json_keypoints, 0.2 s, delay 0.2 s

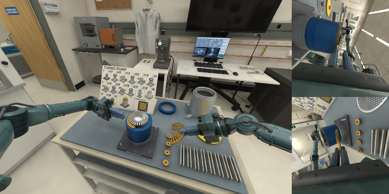R 447 -79 158, 7 87 -50, -4 -50 -87, 6. L 475 208 176, -22 -98 -1, -1 -1 100, 15. Base. Head 11 34. Camera 116 18 548, 81 16 -57, 20 -98 0
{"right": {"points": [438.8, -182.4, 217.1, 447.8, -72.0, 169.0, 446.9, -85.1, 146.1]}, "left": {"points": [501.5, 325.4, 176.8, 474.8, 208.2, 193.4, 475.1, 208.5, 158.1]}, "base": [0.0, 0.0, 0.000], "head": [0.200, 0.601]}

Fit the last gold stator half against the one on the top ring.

{"right": {"points": [447.0, -157.7, 194.2, 457.0, -38.8, 178.0, 456.9, -43.2, 158.3]}, "left": {"points": [502.0, 326.6, 176.9, 475.3, 209.5, 193.6, 475.7, 209.7, 158.3]}}
